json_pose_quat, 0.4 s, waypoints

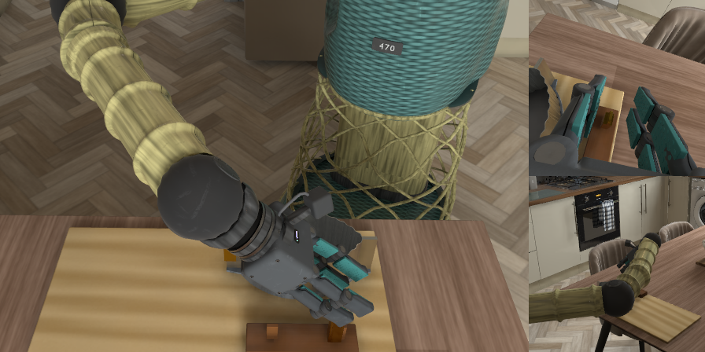R 802 92 139, -27 67 -70, 92 38 0, 39. Camera 1210 147 710, -67 -27 -69, -39 92 2
{"arm": {"position": [0.802, 0.092, 0.139], "rotation": [0.323, -0.511, -0.766, -0.219], "gripper": 0.039}}

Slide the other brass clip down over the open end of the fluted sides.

{"arm": {"position": [0.803, 0.093, 0.119], "rotation": [0.329, -0.512, -0.763, -0.217], "gripper": 0.000}}
